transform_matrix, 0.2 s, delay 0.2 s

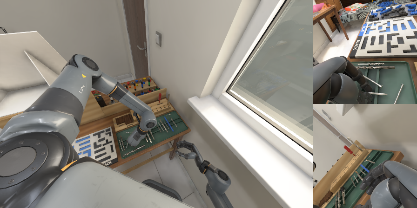R 364 -19 57, -9 98 -17, 99 6 -16, 30, tips 17 23 123, 26 70 125, 6 70 124, -15 70 121. L 332 264 18, 19 29 -94, 96 -24 12, 0, tips 17 -39 123, 24 -54 125, 6 -44 72, -13 -40 64. Base. Head 20 48. Camera 124 27 667, 63 23 -74, 34 -94 0
right matrix: 0.148 0.985 -0.085 0.364 0.186 0.057 0.981 -0.019 0.971 -0.161 -0.175 0.057; gripper: 0.030; thumb: 0.017 0.023 0.123; index: 0.026 0.070 0.125; middle: 0.006 0.070 0.124; ring: -0.015 0.070 0.121
left matrix: 0.193 0.963 0.187 0.332 0.925 -0.242 0.293 0.264 0.328 0.117 -0.937 0.018; gripper: 0.000; thumb: 0.017 -0.039 0.123; index: 0.024 -0.054 0.125; middle: 0.006 -0.044 0.072; ring: -0.013 -0.040 0.064
base: 0.000 0.000 0.000
head: 0.352 0.838

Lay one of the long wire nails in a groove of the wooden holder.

right matrix: 0.147 0.985 -0.085 0.364 0.186 0.057 0.981 -0.019 0.971 -0.161 -0.175 0.057; gripper: 0.031; thumb: 0.017 0.023 0.124; middle: 0.006 0.070 0.125
left matrix: 0.167 0.969 0.185 0.321 0.930 -0.217 0.296 0.249 0.326 0.122 -0.937 0.030; thumb: 0.018 -0.044 0.122; index: 0.024 -0.049 0.123; middle: 0.006 -0.044 0.070; ring: -0.013 -0.041 0.062
